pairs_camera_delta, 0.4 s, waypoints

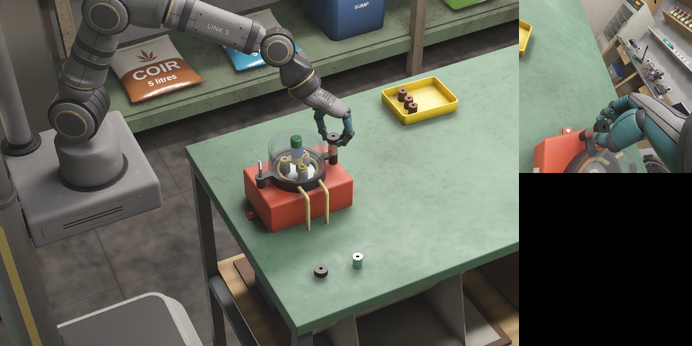R 143 -69 1674, 5 76 65, 90 25 -36, 16, tips 12 24 104, 21 52 105, 4 54 105. Base. Camera 1173, -5 -76 -65

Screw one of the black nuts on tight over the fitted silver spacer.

position x=+0 y=+0 z=+0 rotation rx=+0.7 ry=+10.9 rz=+9.2 grip=-15 thumb thumb_x=+3 thumb_y=+26 thumb_z=-10 index index_x=-4 index_y=-15 index_z=-5 middle middle_x=+0 middle_y=-13 middle_z=-5 | base forward=+0 left=+0 turn_left=+0.0
